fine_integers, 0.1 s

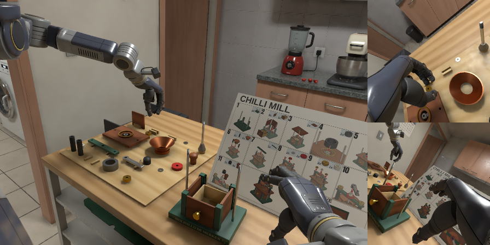R 580 -139 1034, 5 65 -75, 26 72 64, 96, tips 15 -12 123, 21 106 124, 4 106 125, -13 107 122, -28 104 102. L 477 427 1029, -3 -2 -100, -82 -57 4, 17, tips 15 -31 124, 24 -63 126, 6 -63 125, -10 -41 66, -21 -39 60. Base. Camera 270 -473 1392, 31 86 -40, 94 -33 3
58000,-13945,103448,-4051,-28750,-10840,9600,1494,-1204,12306,2111,10565,12424,395,10634,12532,-1255,10670,12162,-2814,10437,10222,47683,42721,102935,27543,-14421,-272,1709,1506,-3080,12442,2381,-6277,12555,647,-6301,12520,-997,-4067,6601,-2095,-3889,5964,0,0,0

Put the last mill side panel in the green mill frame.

58002,-13943,103405,-4052,-28744,-10835,9600,1492,-1200,12307,2112,10562,12425,393,10631,12533,-1256,10666,12164,-2815,10434,10224,47125,47969,101971,27605,-14557,-189,1741,1486,-3056,12444,2389,-6301,12561,645,-6289,12553,-1003,-4081,6561,-2138,-3889,5977,-2,1,-1
